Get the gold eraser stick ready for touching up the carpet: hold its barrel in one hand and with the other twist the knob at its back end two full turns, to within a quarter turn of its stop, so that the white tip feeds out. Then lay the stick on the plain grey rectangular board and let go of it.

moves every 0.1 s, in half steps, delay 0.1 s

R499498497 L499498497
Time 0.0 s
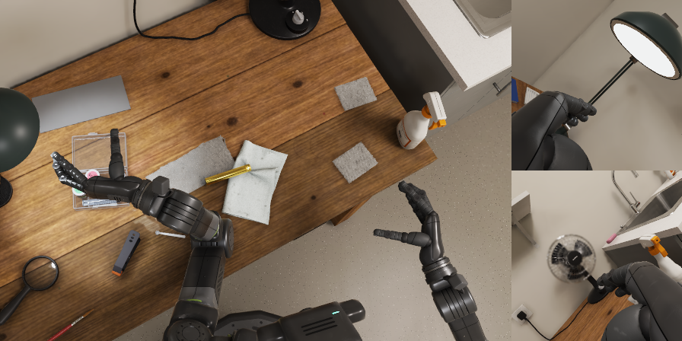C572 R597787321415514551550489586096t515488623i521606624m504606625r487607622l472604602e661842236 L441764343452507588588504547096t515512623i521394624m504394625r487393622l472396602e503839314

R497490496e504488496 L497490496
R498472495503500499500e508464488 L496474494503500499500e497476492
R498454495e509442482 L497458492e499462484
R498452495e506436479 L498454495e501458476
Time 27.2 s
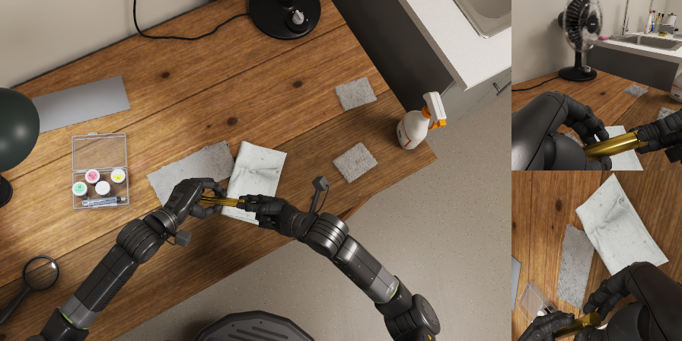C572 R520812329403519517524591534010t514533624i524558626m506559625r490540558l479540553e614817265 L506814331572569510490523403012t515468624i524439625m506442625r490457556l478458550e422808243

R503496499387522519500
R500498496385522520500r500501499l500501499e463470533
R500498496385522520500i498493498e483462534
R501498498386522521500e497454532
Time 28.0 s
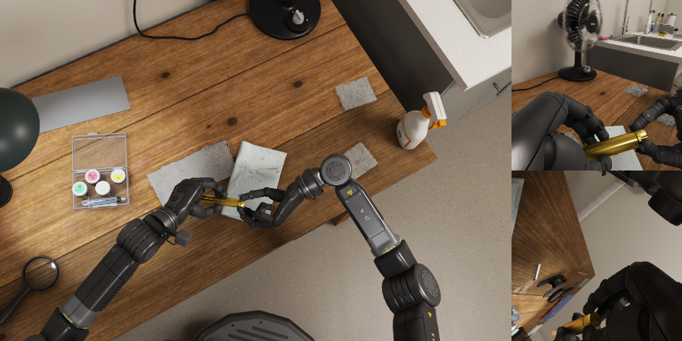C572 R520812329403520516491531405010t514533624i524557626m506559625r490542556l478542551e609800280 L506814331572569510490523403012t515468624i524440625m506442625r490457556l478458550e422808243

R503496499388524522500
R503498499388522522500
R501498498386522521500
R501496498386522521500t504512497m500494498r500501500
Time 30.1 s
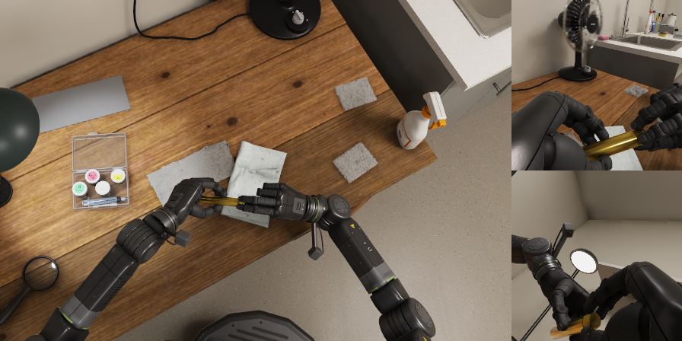C572 R520812329403519517478404484015t515531625i524560626m506561625r490543556l478542551e612820263 L506814331572569510490523403012t515468624i524439625m506443625r490457556l478458550e422808243

Rr500499503l501498503
Rr500498506l500498505
Rt500499499i500502499r500499505l500499504
Rr500500504
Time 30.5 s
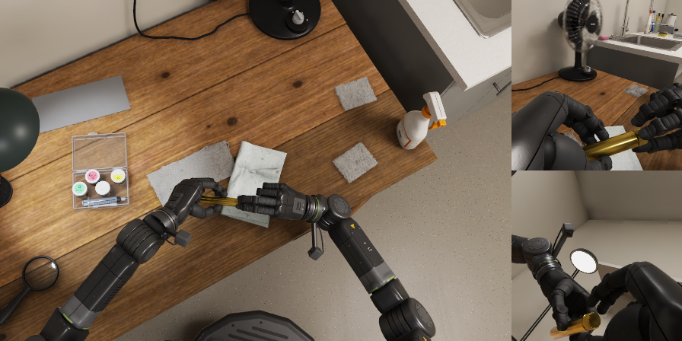C572 R520812329403519517478404484030t515524625i524569626m506569625r490541560l478539555e612820263 L506814331572569510490523403012t515468624i524439625m506443625r490457556l478458550e422808243

Rr500500502l501500502
R503498499514496498500r500500502
R503498499539492493500l501500502
R500498500569486488500r500500502
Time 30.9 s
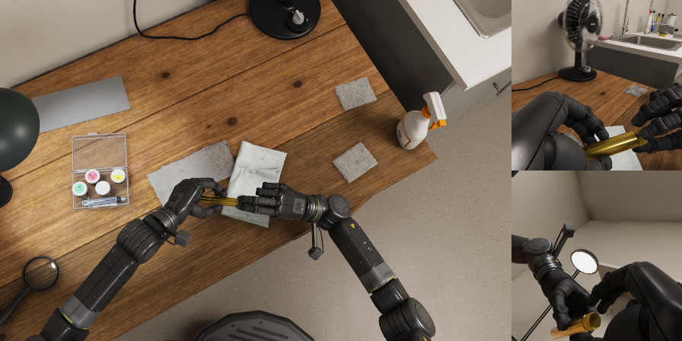C572 R520812329403519516478404481030t515524624i524569625m506569625r490541564l479539558e612819264 L506814331572569510490523403012t515468624i524439625m506443625r490457556l478458550e422808243

R500498500594482482500r500499501l500500501
R501498498608478481500
R503498499614476479500
R503498499614476479500
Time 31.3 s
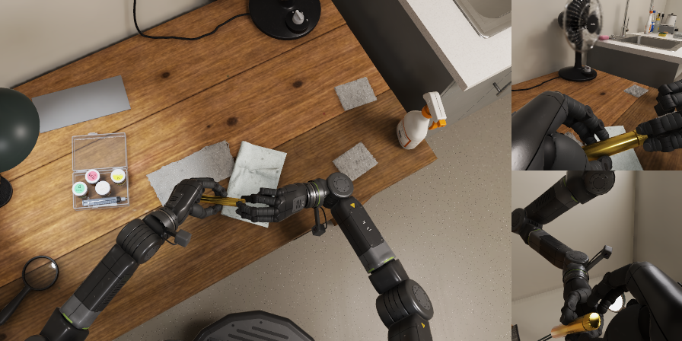C572 R520812329403519517474434429030t515524624i524569625m506569625r490540566l479539559e608809274 L506814331572569510490523403012t515468624i524439625m506443625r490457556l478458550e422808243

R503496499613476481500
R501498498613476481500
R501498498615476480500 Lt500484495i498507498m500507497
R503498499613478481500
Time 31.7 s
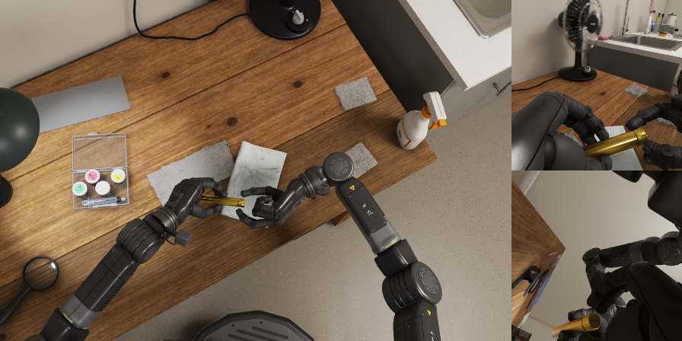C572 R520812329403519516485509401030t515524624i524569625m506569625r490540566l479539559e610798281 L506814331572569510490523403012t515468624i524439625m506443625r490457556l478458550e422808243

R503496499614478479500
R503496499613478481500
R501496498613476481500
R501498498611478480500
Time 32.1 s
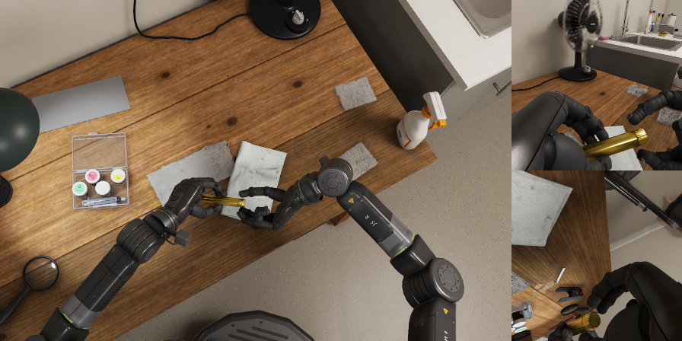C572 R520812329403519517505578437030t515524624i524569625m506569625r490540566l479539559e619791282 L506814331572569510490523403012t514468624i523439625m506442626r490457556l478458550e422808243

R503498499611478480500
R503498499613478481500
R503498499613478481500
R503498499613478481500
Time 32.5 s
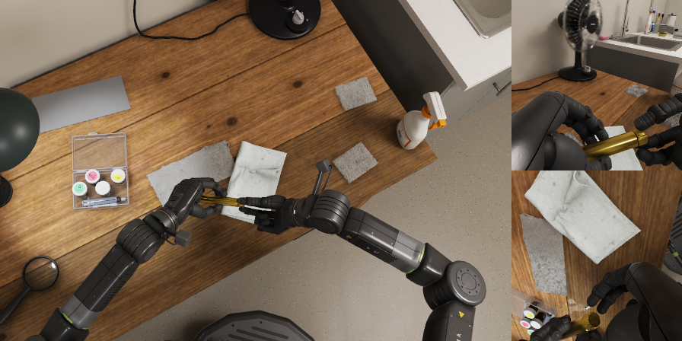C572 R520812329403519516522597512030t515524624i524569625m506569625r490540566l479539559e629788280 L506814331572569510490523403012t514468624i523439625m506442626r490457556l478458550e422808243

R503498499613478481500
R501498498598482482500
R501496498571488489500
R500496500548492493500e497556470
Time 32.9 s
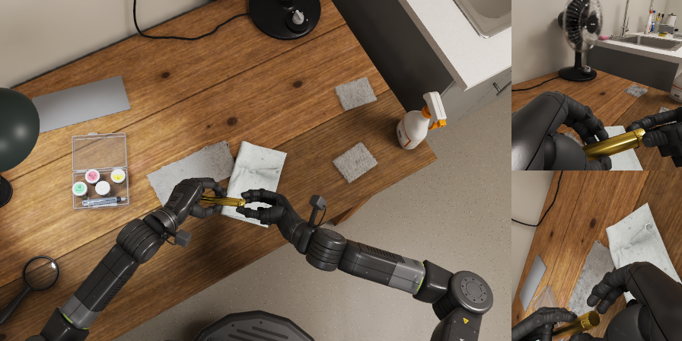C572 R520812328403520516525558577030t515524624i524569625m506569625r490540566l479539559e633794274 L506814331572569510490523403012t514468624i523439625m506442626r490457556l478458550e422808243

R502498501536494496500e479600444
R504500502524496497500e472602441
hold
R504498502504500500500
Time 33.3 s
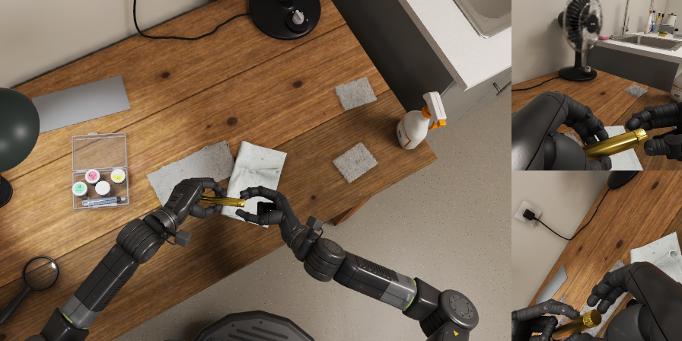C572 R520812328403520516522534591030t515524624i524569625m506569625r490540566l479539559e631810265 L506814331572569510490523403012t514468624i523439625m506442626r490457556l478458550e422808243

hold
hold
hold
Rm500499500
Rt500504500i500496500m500495500
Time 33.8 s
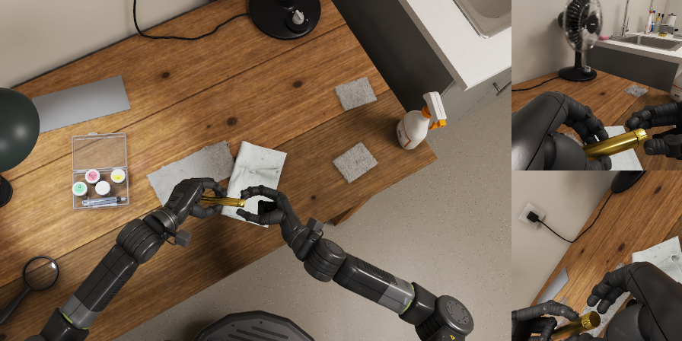C572 R520812329403519516522532592030t515524624i524569625m506569625r490540566l479539559e630811264 L506814331572569510490523403012t514468624i523439625m506442626r490457556l478458550e422808243

hold
Rt500504500i500496500m500495499
Rt500503500i500496500m500495500
Rt500503500i500496500m500495500
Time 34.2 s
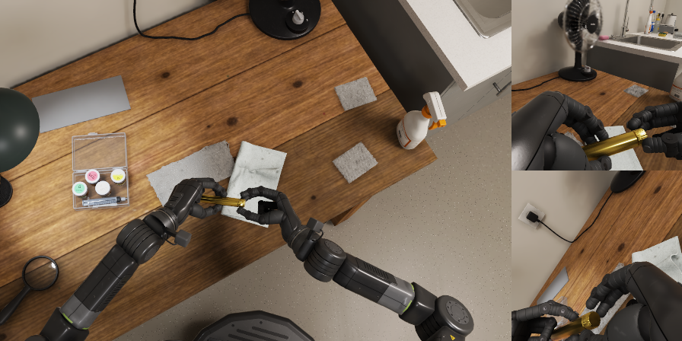C572 R520812329403519516522532592021t515528624i524565625m506563625r490540566l479539559e630811264 L506814331572569510490523403012t514468624i523439625m506442626r490457556l478458550e422808243

Rt500503500i500496500m500495500
Rt500504500i500496500m500495500
Ri500496500m500495500 Lt501485495m499509496
Rt500499500i500496500m500500499
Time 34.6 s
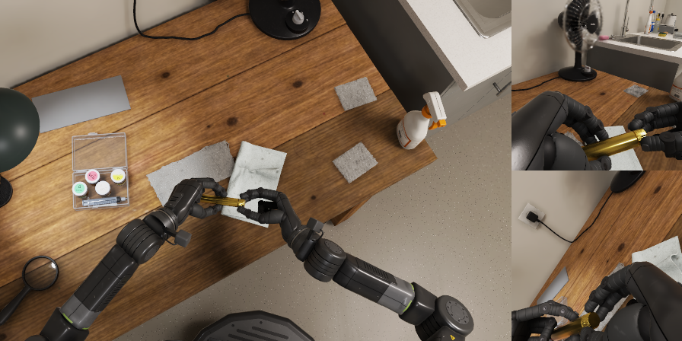C572 R520812329403519516522532592013t515531624i524560625m506558626r490540566l479539559e630811264 L506814331572569510490524403012t514468623i523439625m506442626r490457556l478458550e422808243

Rm500501499
Rt500506499i499499500m500497499
Rt500511498i499498499m500494499r500500497l500501498
Rt500509498m500495499l501500497
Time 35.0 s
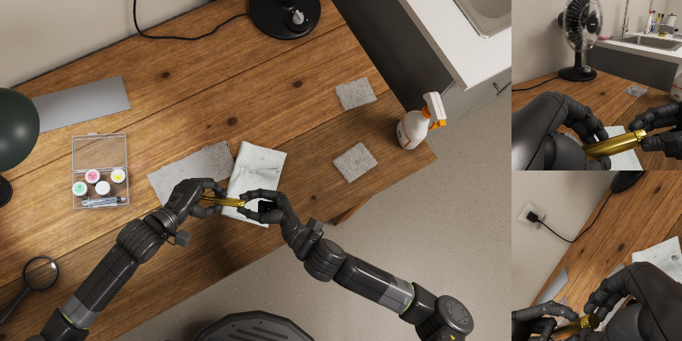C572 R520812329403519516522532592012t515531624i524559626m506558625r490540566l479539559e630811264 L506814331572569510490524403012t514468623i523439625m506442626r490457556l478458550e422808243

Rt500508498m500495498r500500497l501500497
R501498498480504504500i499497499r500500497l501501498 L503498499
R501498498455510509500r500500497l501500498
R502498501426516514500r500500497l500500498
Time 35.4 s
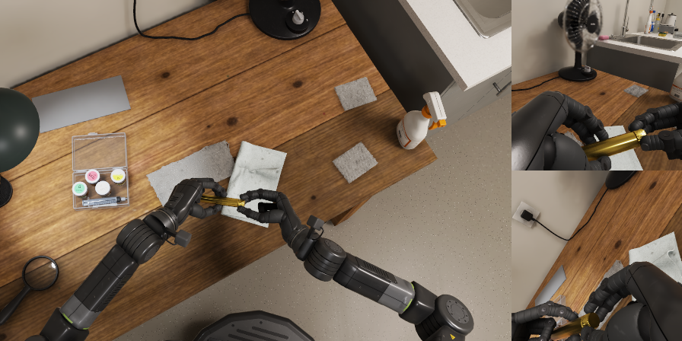C572 R520812329403519517523540588011t515532625i523559625m506558626r490540562l479540556e630811264 L506814331572569510490523403012t514468623i523439625m505442626r490457556l478458550e422808243

R502500501402518516500t501509498i500497499m500494497r500500497l500500498
R502498501390522518500t502510497m500493497l500500498
R501498498387522519500t502511497i500496499r500501498l500501498
R501498498387522519500t502512496m499492496
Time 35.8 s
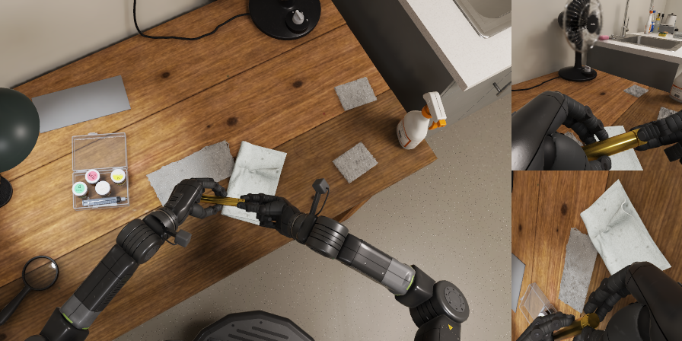C572 R520812329403519517525588540011t515532624i524558625m507558626r490540558l479540553e626805272 L506814331572569510490523403012t514468623i523439625m505442626r490457556l478458550e422808243

R501498498386522521500r500501499l500501499
R501496498385522520500i499496498r500501499l500501499
R501498498386522521500t502511497
R501498498386522521500
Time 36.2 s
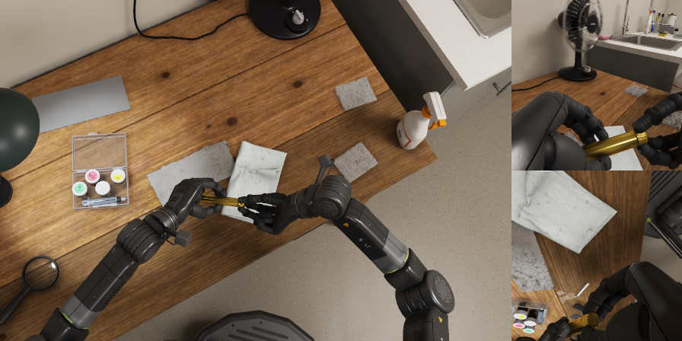C572 R520812329403520517512592462010t515532624i524558625m506558626r490541557l478541552e617802277 L506814331572569510490523403012t514468623i523439625m505442626r490457556l478458550e422808243

R501500498385522520500r499501499
R501498498386522521500e475484514
R501498498386522521500e491478513
R504498500387524519500e496488507
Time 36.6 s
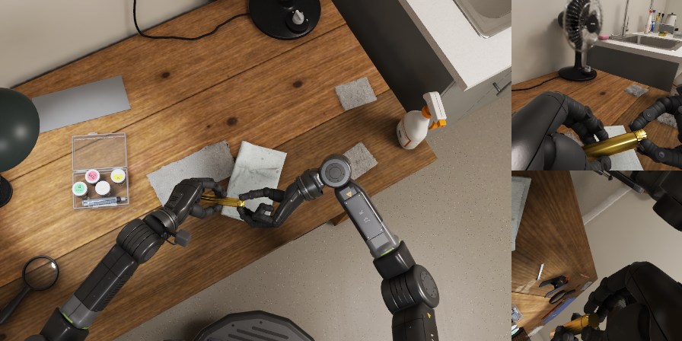C572 R520812328403520516492536407010t515532624i524558625m506557625r490542556l478541551e609801280 L506814331572569510490523403012t514468623i523439625m505442626r490457556l478458550e422808243

R503498499387524519500e494510495
R503498499386524521500
R501500498386524521500
R501500498386524521500
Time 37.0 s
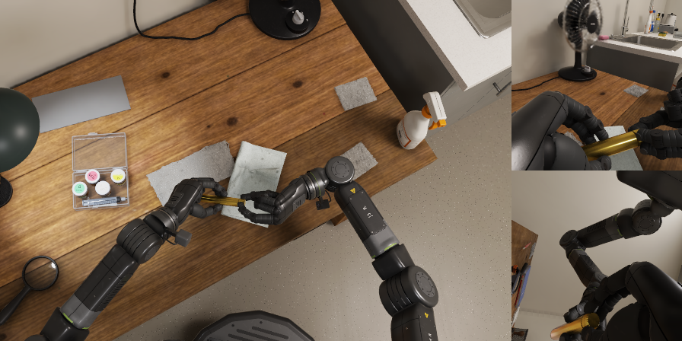C572 R520812329403520516477459412010t515532624i524558625m506557625r490542556l478541551e608802279 L506814331572569510490523403012t514468623i523439625m505442626r490457556l478458550e422808243

R501500498386524521500
R504500497399522518500t503512497i499497499r500501500
R502498496416518516500
R502498496447512511500
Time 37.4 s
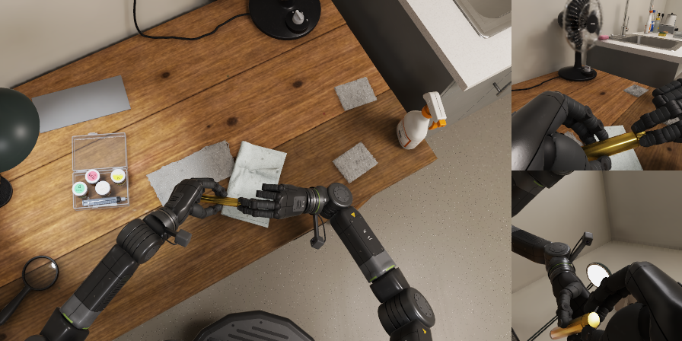C572 R520812329403520516476409467010t515533624i524558625m506558625r490542556l478541551e611815269 L506814331572569510490523403012t514468623i523439625m505442626r490457556l478458550e422808243

R501500498477506506500
R501500498
R501498498500500500500
hold
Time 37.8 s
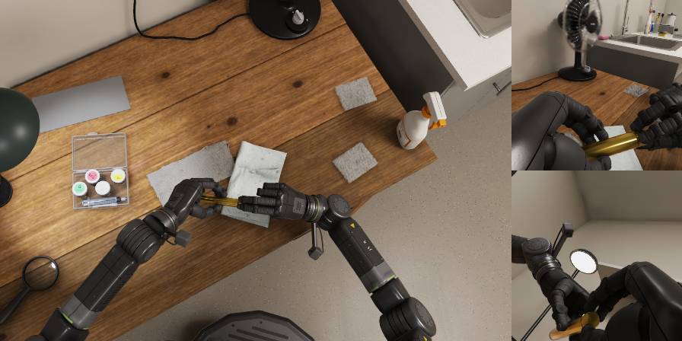C572 R520812329403519516478404484010t516533624i524559625m506558625r490543556l478541551e613819264 L506814331572569510490523403012t514468623i523439625m505442626r490457556l478458550e422808243

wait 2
Rt502509497
Rt501504499i500498500m500496499
Rt500499500i500501500m500501500
Ri500501500
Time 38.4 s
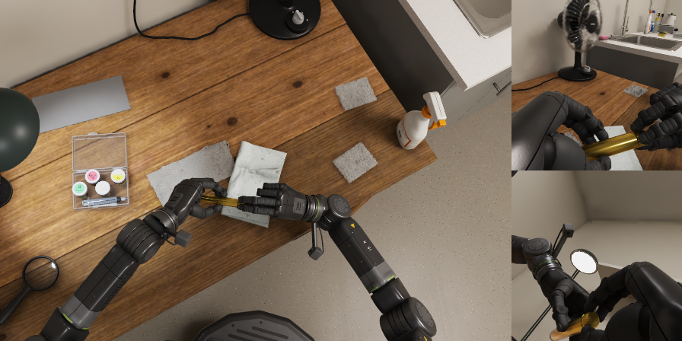C572 R520812329403519516478404484011t516532624i524559625m506558626r490543556l478541551e613819264 L506814331572569510490523403012t514468623i523439625m505442626r490457556l478458550e422808243

Rt500499500i500502500m500502500
Rt500498500i500502500m500502500
Rt500496500i500504500m500504500
Rt500493500i500508500m500510499r500499502l500499501
Rt500495500r500498506l501498505
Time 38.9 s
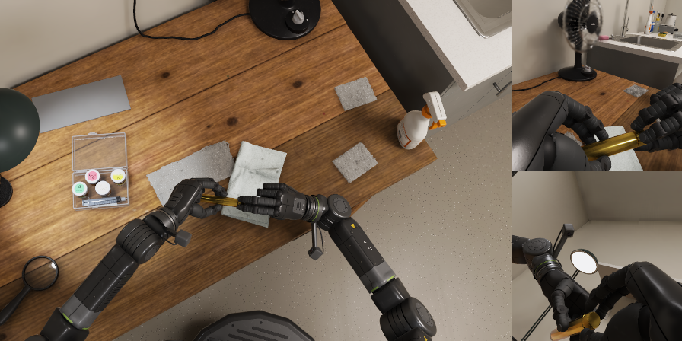C572 R520812329403519516478404484020t515528624i524563625m506562626r490543556l478541551e613819264 L506814331572569510490524403012t514468623i523439625m505442626r490457556l478458550e422808243

Rm500505500r500500505l500499504
Rr500500503
Rr500500502l500500502
Rr500500502
R503498499520496496500r500500502
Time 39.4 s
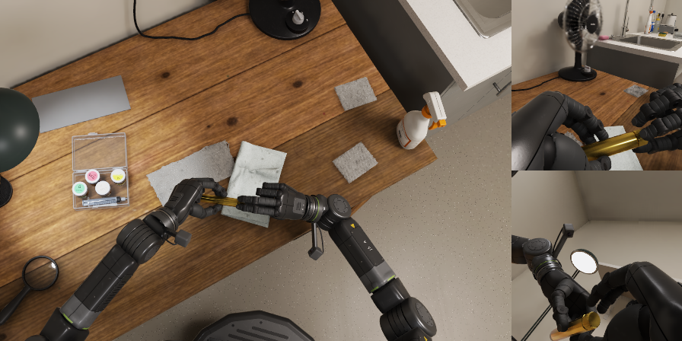C572 R520812329403519516478404484030t515524624i524569625m506569625r490541562l478540556e613819264 L506814331572569510490523403012t514468623i523439625m505442626r490457556l478458550e422808243

R502498501545492491500r500500502l501500502
R500498500576486487500
R500498500596480483500
R501498498611476480500r500499501l500500501
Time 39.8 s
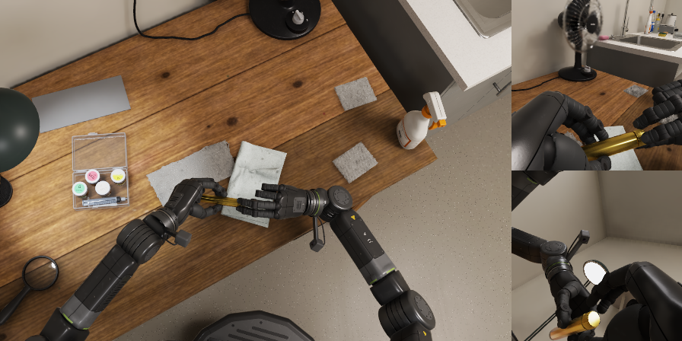C572 R520812329403519517475413457030t515524624i524569625m506569625r490541565l479540558e611815269 L506814331572569510490524403012t514468623i523439625m505442626r490457556l478458550e422808243

R503498499614476479500
R503498499613478481500r500499501
R503498499611478480500
R501498498614476479500
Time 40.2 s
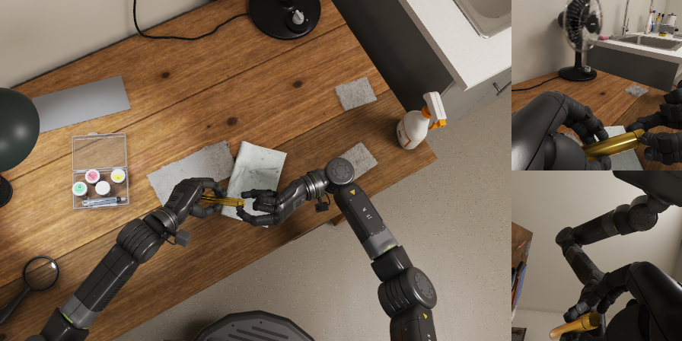C572 R520812329403519517478473406030t515524624i524569625m506569625r490540566l478539559e608802279 L506814331572569510490523403012t514468623i523439625m505442626r490457556l478458550e422808243

R501496498614476479500
R501496498613476481500
R503498499613478481500
R503498499613478481500
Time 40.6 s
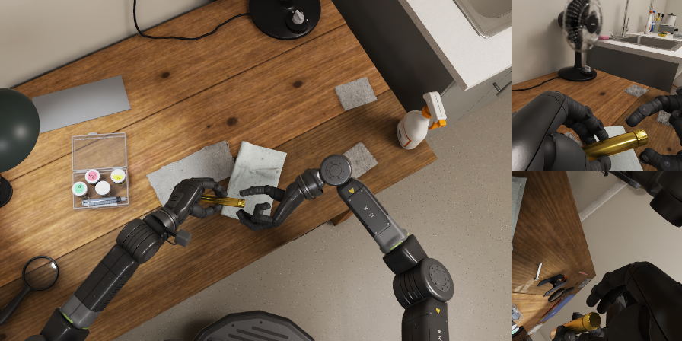C572 R520812329403519516496551414030t515524624i524569625m506569625r490540566l478539559e615793282 L506814331572569510490523403012t514468623i523439625m505442626r490457556l478458550e422808243

R504498497614478479500
R501496498611478480500
R501496498611478480500
R503498499614478479500
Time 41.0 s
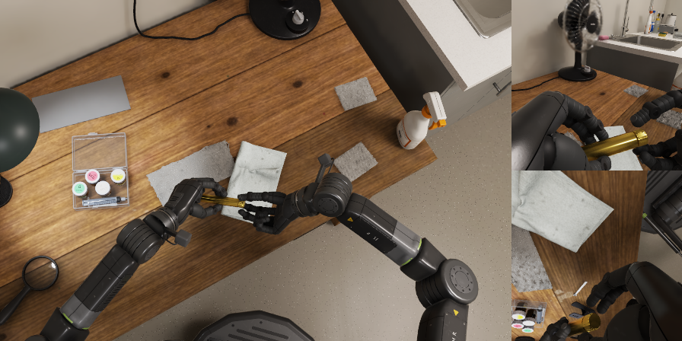C572 R520812329403519517515596476030t515524624i524569625m506569625r490540566l478540559e625788281 L506814331572569510490523403012t514468623i523439625m505442626r490457556l478458550e422808243

R503498499613478481500
R503498499610478482500
R501498498608478481500
R501496498591482483500
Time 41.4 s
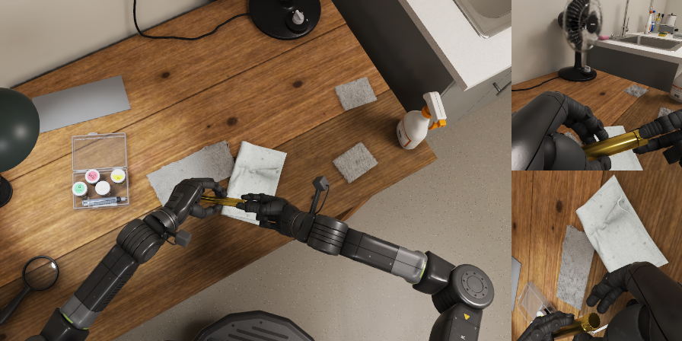C572 R520812329403520516525581553030t515524624i524569625m506569625r490540566l478540559e632788277 L506814331572569510490523403012t514468623i523439625m505442626r490457556l478458550e422808243

R503498499566488489500
R502498501543492495500e495564466
R500498500536494496500e474610440
R504500502524498497500e470604440
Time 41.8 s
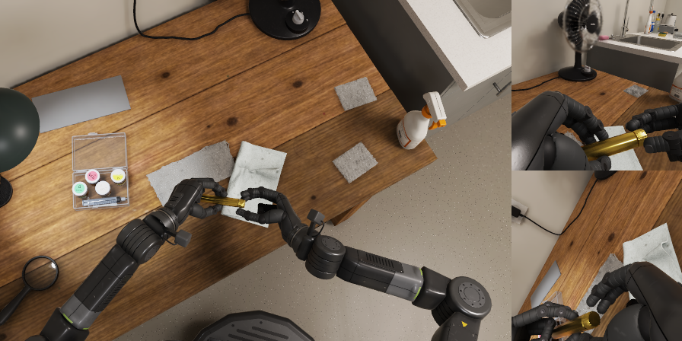C572 R520812328403520516523542588030t515524624i524569625m506569625r490540566l478540559e634798271 L506814331572569510490523403012t514468623i523439625m505442626r490457556l478458550e422808243

hold
hold
hold
hold
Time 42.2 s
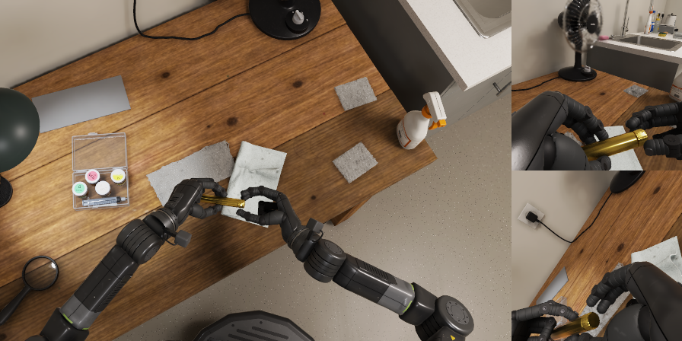C572 R520812329403520517523532592030t515524624i524569625m506569625r490540566l478540559e630811264 L506814331572569510490524403012t514468623i523439625m505442626r490457556l478458550e422808243

Rt500505500i499496500m500495500
Ri499495500
Rt500505500i500495500m500495500
Rt500505500i500495500m500495500
Ri500495500m500495500 Lt501486496i500507498m500510495
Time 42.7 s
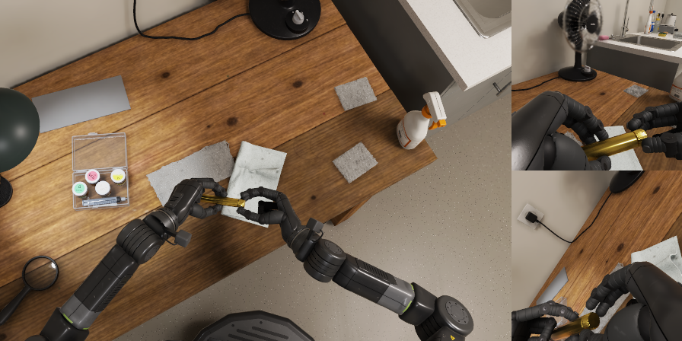C572 R520812329403520517523533592021t515529624i524564625m506564625r490540566l478540559e630811264 L506814331572569510490523403012t514468623i523439625m505442626r490457556l478458550e422808243

Rt500505500i500495500m500494500
Rt499500500i500495500m500494500
Ri500495500m500499500
Rt500506498i500499499m500498498
